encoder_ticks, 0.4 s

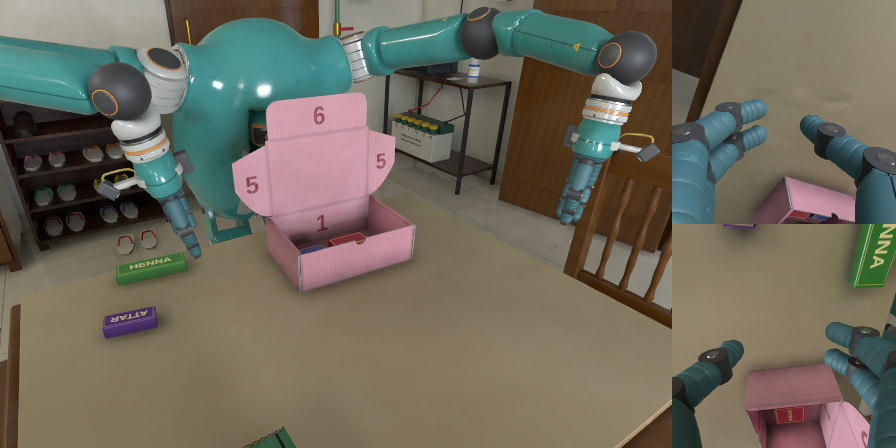R joints 86 101 -57 124 -68 76 49, 397 -287 135, -5 23 -97, -100 7 6, 63, tips 0 -41 146, 12 40 147, -12 40 147. L joints 125 49 -109 39 -48 82 -53, 685 247 161, 0 -19 -98, 44 -88 17, 25, tips 0 21 145, 12 -21 147, -12 -21 147. Torso joints 388. Base. Camera 1047 -405 475, -76 46 -46, 51 86 0
3023,3196,1404,3462,1271,2915,2609,63,0,-41,146,12,40,147,-12,40,147,3470,2609,808,2495,1499,2986,1447,25,0,21,145,12,-21,147,-12,-21,147,388,0,0,2048

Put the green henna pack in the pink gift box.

2979,3442,1323,3621,1392,2756,2457,64,0,-40,146,12,40,147,-12,40,147,3475,2610,807,2495,1498,2988,1448,25,0,21,145,12,-21,147,-12,-21,147,386,0,0,2048
